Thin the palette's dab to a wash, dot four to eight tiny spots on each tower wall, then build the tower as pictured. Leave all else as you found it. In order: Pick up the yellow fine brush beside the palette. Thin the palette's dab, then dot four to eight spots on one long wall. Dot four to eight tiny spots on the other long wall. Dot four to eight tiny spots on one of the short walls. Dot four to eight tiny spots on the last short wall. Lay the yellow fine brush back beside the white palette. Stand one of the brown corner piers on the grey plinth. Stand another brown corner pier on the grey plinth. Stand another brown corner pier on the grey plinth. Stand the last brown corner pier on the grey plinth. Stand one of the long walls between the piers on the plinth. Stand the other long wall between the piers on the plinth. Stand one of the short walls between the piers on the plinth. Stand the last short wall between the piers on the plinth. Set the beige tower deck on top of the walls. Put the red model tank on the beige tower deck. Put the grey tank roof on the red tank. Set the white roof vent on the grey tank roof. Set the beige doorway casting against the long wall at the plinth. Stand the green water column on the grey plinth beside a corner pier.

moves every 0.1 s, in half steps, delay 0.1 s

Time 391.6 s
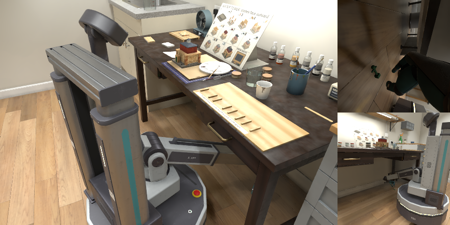C533 R627804483438570465549500413013t515525622i515570623m506536587r491532578l482532570e621757514

R497518497
R496532494499502502500
R494542493
R492544492497502501500
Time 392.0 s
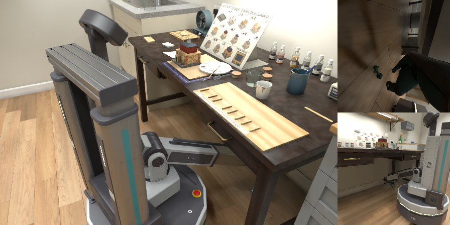C533 R626808483437570465548500413013t515525622i515570623m506536587r491532578l482532570e620760513

R492540492
R492532492
R492522494
R493514497
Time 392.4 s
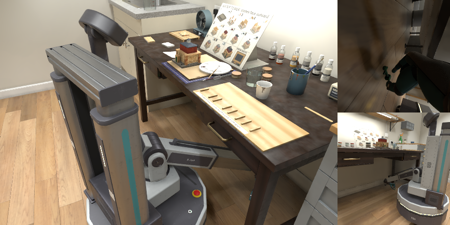C533 R625816481437569465548499412013t515525622i515570623m506536587r491532578l482532570e620768513

R494508498
R498504499
hold
R500500500
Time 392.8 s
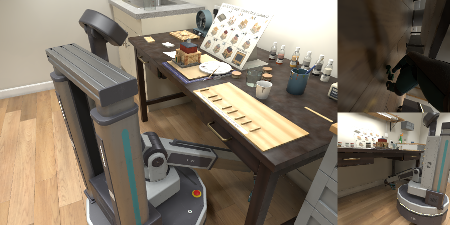C533 R623818481437569465548499412013t515525622i515570623m506536587r491532578l482532570e619769512

hold
hold
hold
hold
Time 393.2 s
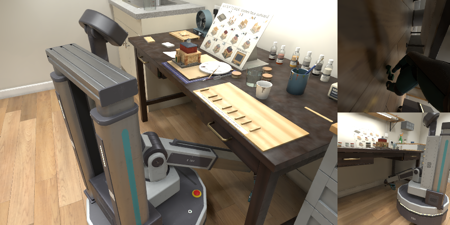C533 R623818480437569465548499412013t515525622i515570623m506536587r491532578l482532570e619769512

hold
Rt500502500
R498500499t500506500i500497500
Ri500493500
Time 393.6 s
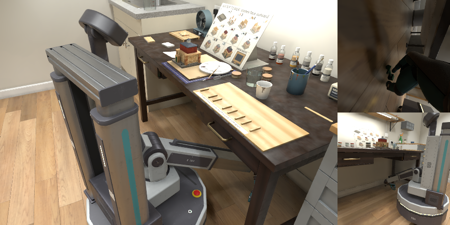C533 R623818481437569465548499412012t515526622i515570623m506536587r491532578l482532570e619769512

Rt500505500i501491499
Rt500505500i501496500
Rt500504500i501496500
Rt500504498i500496499m500500499r500500499l501500500
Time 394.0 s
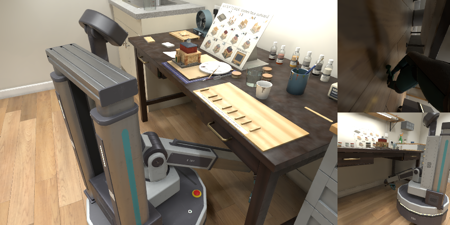C533 R623818480437569465548499412002t515532622i516562622m506536587r491532578l482532570e619769512

Rt501508497i501491498m500498496r501499496l501500497
Rt501512496i501488497l502499496
Rt501511496m500498496r500499496
Rt501512496i502488497m501498496r500499496l502500496
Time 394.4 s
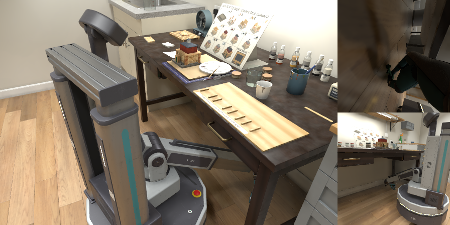C533 R623818480437569465548499412000t515535621i516560622m506535584r492531576l482532568e619769512

Rt501511496i501490497m501498496r500499496l502500496
Rt501509497i501493498m500499496r500499496l501499496
Rt501507498i501495499m500499496r500499496l501499496
Rt501506498i501497499m500499496r500499496l500500498
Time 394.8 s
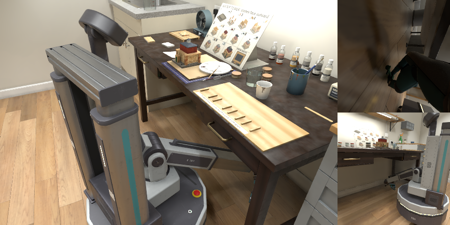C533 R623818480437569465548499412000t515534622i516559622m507533579r492530572l484531563e619769512

Rt501505499i500498500m500500497l500501500
Rm500501500r500500498l500501502
R499498502t501506498i500496499m500501502r500501500l500501503
R499494502t501508498i501495499m500501501r500501499l500500502
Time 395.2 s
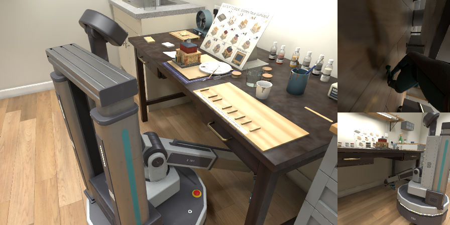C533 R623818480437569465548499412000t515534622i516560622m507533576r492529569l483531561e619769512

R500490500i501493498r500500498l501500501
R500482500t501511496i502489497m500500497r500500496l501500499
R500472500t501511496i502488497m500499496l501500497
R500458500t501512496m500499496r500499496
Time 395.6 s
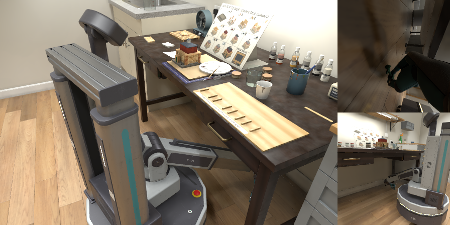C533 R623816481437569465548499412000t515535622i516560622m507533576r492529569l483531561e618767512

R500450500m500499496r499500496l500500498
R500446500t501510496i501490497r499500496l500500498
R500452500t501507497i500494498
R500462500t501505498i500496499m500500501r500500499l501500501
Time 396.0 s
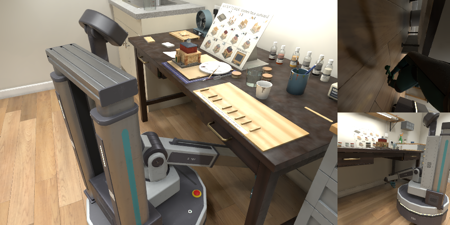C533 R623806481437569465548499412000t515535622i516560622m507532571r492529565l483531558e618759512

R500476500t501508497i501493498m500501502r500500501l501500503
Rt502512496i502489497m500500501r500501500l501500502
Ri502488497m500500499r500500498l501500500
R500500500
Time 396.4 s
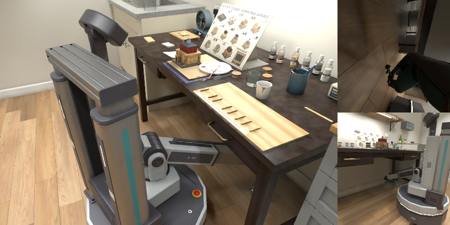C533 R623801481437569465548499412000t515535622i516560622m507533572r492529566l483531558e618754512

Rm500500498l501500499
Rt501511496
Rt501510497i501490498
Rt501508497i501492498
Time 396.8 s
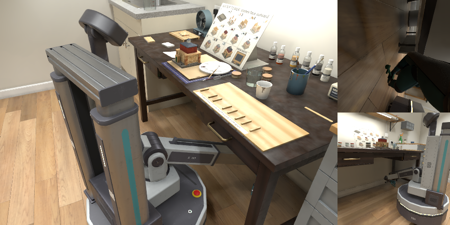C533 R623801481437569465548499412000t515535622i516560622m507532570r492529564l483531557e618754512

Rt501507498i501493499
Rt501506498i501495499m500500501l501500502
Ri501496499m500500503r499501501l501500503
Rt501506498i500496499m500500504r499501502l501500504
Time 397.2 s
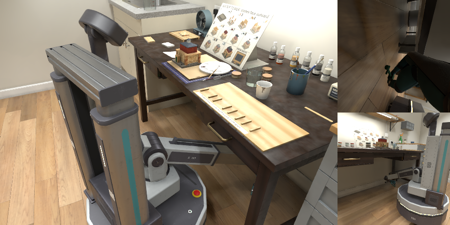C533 R623801481437569465548499412000t515534622i516560622m507532570r492529564l483531557e618754512

Rt501505498i500497499m500501505r499500503l501500504
Rt501506498i500495499l501500504 B498501500
Rt501509497i501491498l501500502 B493504500
Rt501511496i502488497m500500498r500500497l501501499 B485508500
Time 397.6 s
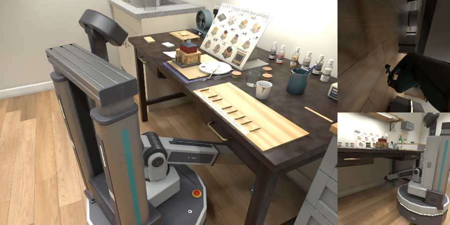C533 R623801481437569465548499412000t515534622i516561622m507533575r492529568l483530561e617754512

R500498500t501512496i502488497m500499496l501500498 B475513500
Rt501510497i501490498m500499496r500500496l501500498 B466518500
Rt501509497i501492498m500499497r500500496l500500498 B459523500
Rt501508498i501494499 B453526500
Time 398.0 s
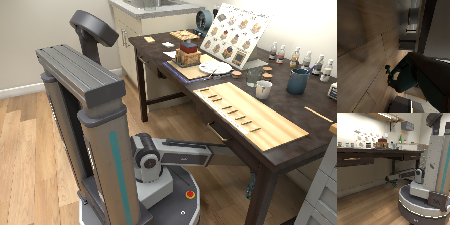C533 R612801478436569465548499412000t515534622i516559622m507533572r492529566l483530559e607754509

Rt501506498i501496499m500500501r500500498l501500501 B447528499
Rt501505499i500498500m500501503r499500501l501500503 B443530499
Rt501504499m500501505r499501503l501500505 B440533500
Ri500498500m500501506r499501504l501501506 B438534500
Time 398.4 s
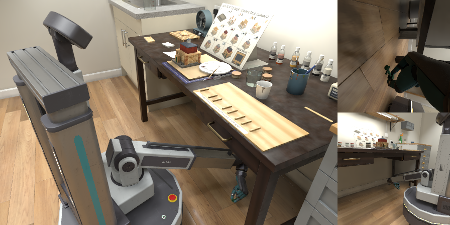C533 R589801473437569465547499412000t515534622i516560622m507532573r492529565l483530558e583754504

Rt501506498r500501503 B437534500
Ri501496499 B438533499
Rt501507498i501495499m499500500r500500499l501500501 B441532500
Rt500509497i501491498m500500498r500499497l501500499 B445529500
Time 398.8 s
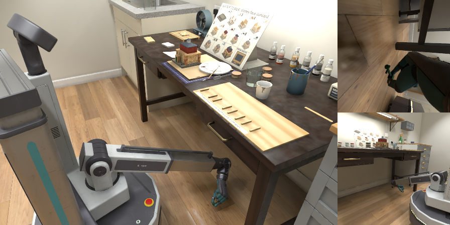C533 R559801467437569465547499412000t515534622i516561622m507533578r492530570l483531563e554754498

Rt501512496i502488497m500499496r500499496l501500497 B450527500
Rm501499496r500499496l501500497 B456524499
Rt501510497i501491498m500499496r500499496l501500497 B463520500
Rt501508498i500494499m500500497r500500496 B470516500
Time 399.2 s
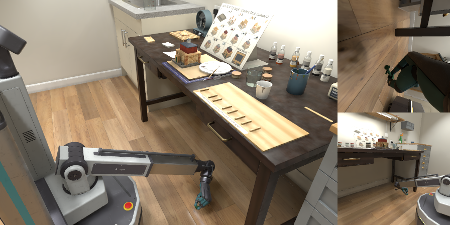C533 R536800462437569465547499412000t515534622i517559622m507533575r492529568l483531560e530754493

Rt501506498i500496499m500500499l501500500 B479511500
Rt501505498i500498499m500501502r499501500l501500502 B488506500
Rt501504499i500499500m500501504r499500503l500500504
Rm500501505r499500504l500501506
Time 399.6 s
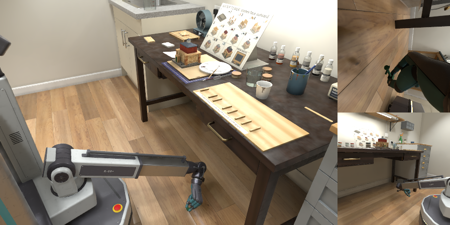C533 R525800460437569465547499412000t515534622i516560622m507533573r492529566l483531558e520754491

Rt501506498i501495499m500501504r500500503
Rt501508497i501493498m500500501r500501500l501500502
Rm500499498r500500497l501500499
Rt501509497i501491498m500499497l501500498
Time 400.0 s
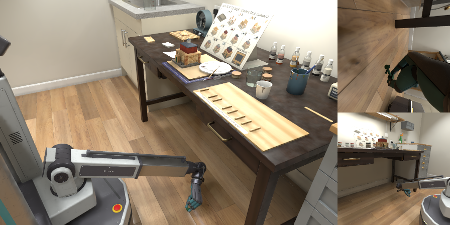C533 R525801460437569465547499412000t515534622i516560622m507534578r492530570l482531563e520754491

Rt501512496i502488497m500499496r500499496l501500497
Rm500499496r500499496l501500497
Rm500500496r500500496l501500497
Rt501510497i501490498m500500497
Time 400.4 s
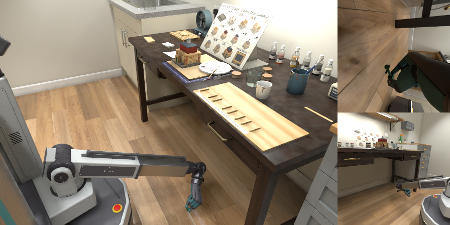C533 R525801460437569465547499412000t515535622i516560622m507532573r492529567l483531559e520754491

Rt501509497i501491498r500500497
Rt501507498i501494499
R497498507500500496500t501506498i501496499m500500502r499500500l501500502
R495496517499498491500t501505499i500498500m500501505r499501503l501500504
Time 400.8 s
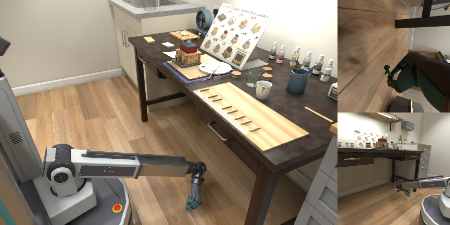C533 R525801460437569465547499412000t515534622i516559622m507532571r492529564l483531557e520754491

R491494531498498484500t501504499m500501506r499501504l501500506
R487492542498498478500i500498500m500501506r500501505l500501506
R481488557499496471500i501497499m500501505
R477486564499496467500t501506498i501496499
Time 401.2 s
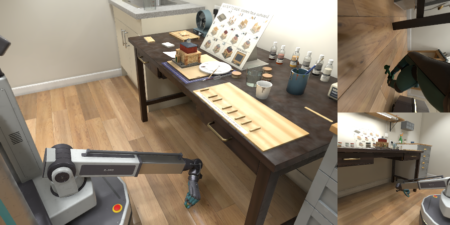C533 R524800466445575464548493413000t515534622i516560622m507533577r492530570l483531562e514752496

R476484568500496463500t501508498i501493499m500500501l501500501
R474484567504496465500t501512496i501489497m500499497r500499497l501500499
R470482567507496464500t501512496i502487497m500499496r500499496l501500496
R468482567507496464500m500499496
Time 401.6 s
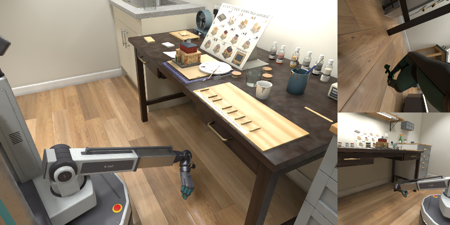C533 R519797479467587463548481414000t515535622i516561622m507534579r492530571l483531563e500747507

R468480567508496464500m500499496r500499496l501500496
R466480566510496465500t501510497i501492498m500499496r499499496l501500497
R463480563512496466500t501508497i500495498r499500497
R461478562514496467500t501506498i500497499m500500499l501500501
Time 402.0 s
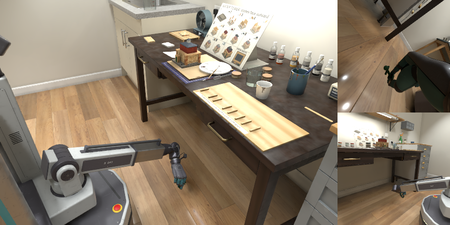C533 R513793494492594467545474414000t515534622i517559622m507532574r492529566l483531558e483743517

R459478561518498468500t501505498i500498499m500501503r500501501l501500504
R457478560519498469500t501504499i500498500m500501505r500501503l500500505
R456476559519496469500i500498500m500501506r500501504l500500506
R454474559521496470500t501505498i500497499m500501505r499501503
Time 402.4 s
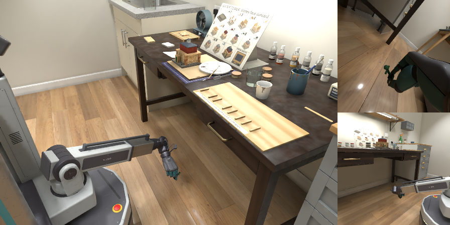C533 R505788507516596479540474412000t515534622i516560622m507533575r492529568l483531560e466738523

R453474556522496472500t501506498i500496499m500501502
R450474553524496473500t501507498i501494499
R448474552526496474500t501511496i502489497m500500497r500499497l501500499
R446472551527496477500t501512496i502487497m500499496r500499496l501500497
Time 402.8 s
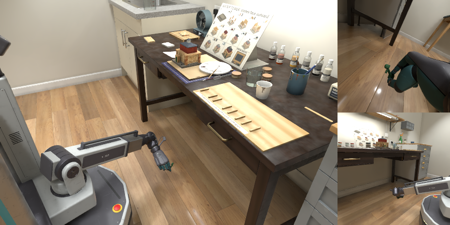C533 R496782519537593495538480410000t515535622i516561622m507534579r491530571l482531564e450734526

R445472549529496477500m500499496l501500496
R444472546529496477500m500499496r500499496l501500497
R447474539527496483500t501511496i501490497m500499496r500500496l501500497
R454478533523498486500t501509497i501494498m500500496r500500496
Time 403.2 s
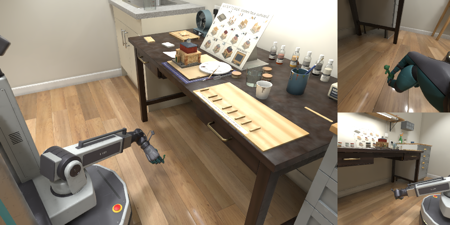C533 R484776530553584514538491408000t515534622i516559622m507533575r492529568l483531560e433730527

R467484523519498491500t501507498i501496499m500500499l501500500
R479490515513498495500t501506498i500497499m500501502r500501500l501500503
R491496507t501505499i500498500m500501505r500501503l501501505
Rt501504499m500501506r499501504l501501506
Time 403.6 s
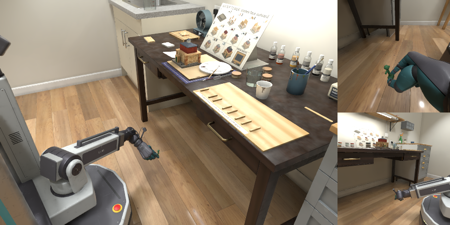C533 R477772536559576526539501408000t515534622i516560622m507533572r492529565l483530558e424727526

R500500500500500500500m500501506r499500504
R500500500t501505498i501496499
Rt500506498
Rt500507498i501494499r500500499
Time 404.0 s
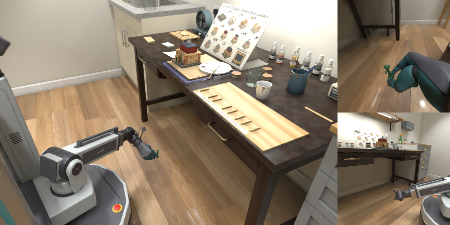C533 R476772537559576527539502408000t515534622i516561622m507534579r492530571l483531563e424727526

R500494500t501511496i502489497m500499497r500500497l501500499
R500486500t502512496i502487497m500499496r500499496l501500497e500486500
R500478500m500499496r500499496l501500496e499480497
R503472499t502512495m500499496r500499496l501500497e501472498
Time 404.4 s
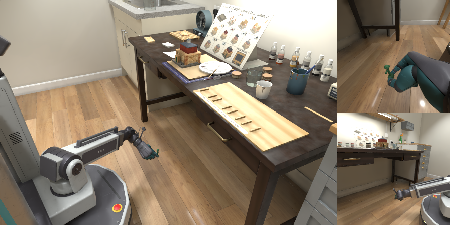C533 R476771537559576527539502408000t515535622i517560622m507533577r492530570l483531562e424726526

R503466499t501510497i500491498m500499496r500500496l500500497e500464500
R500458500t501508497i500494498m500500496r500500496e500458500
R500450500t501507498i500496499m500500499l501500501e498452499
R500446500t501506498i500498499m500501502r500501500l501500503e498448499
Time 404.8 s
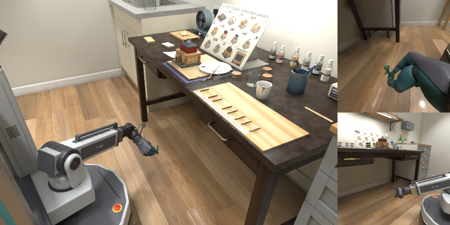C533 R476763536559576527539502408000t515534622i516559622m507532572r492529566l483531558e424718526

R500448500t501505499m500501505r500501503l501500505e498450499
R500456500i500498500m500501505r499501504l500500505e500456500
R502462501m500501505r499500503l500500505e500462500
R502458501t501505498i501497499e500458500
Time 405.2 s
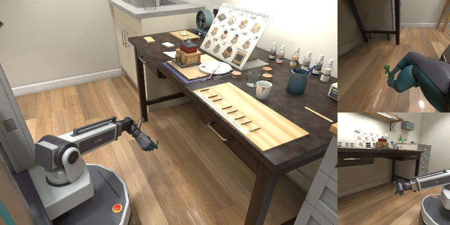C533 R476753537559576527539502408000t515534622i516560622m507533576r492530569l483531561e424708526

R500454500e498454499
R501454498t501505498i501495499e499454497
R501456498t501508497i501491498m500500499l501501501e501456498
R502460501t501511496i501488497m500499496r500500496l501500498e501462498
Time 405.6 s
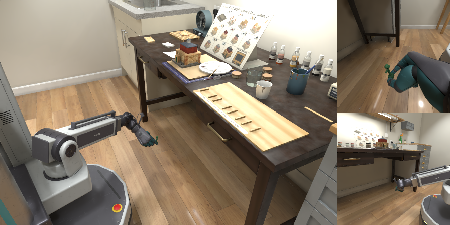C533 R476743537559576527539502408000t516535622i516561622m507534579r491530571l482531563e424699526

R502458501i502488497r500499496l501500497e500460500
R502462501t501512496i502488497m500499496r500499496l501500496e500462500
R500460500i502488497m500499496r500500496l501500497e498460499
R500458500m500499496r500500496e498458499
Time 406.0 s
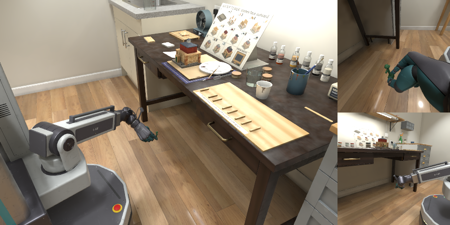C533 R476735537559576527539502408000t515535622i517560622m507533575r492529568l483531560e424690526

R501456498t501510497i501492498m500500496r500500496l501500498e498456499
R503458499t501509497i501494498e501458498
R502456501t501508497m499500500l501500501e500456500
R500454500t501507498i500495499m500500502r500501499l501500502e497454501
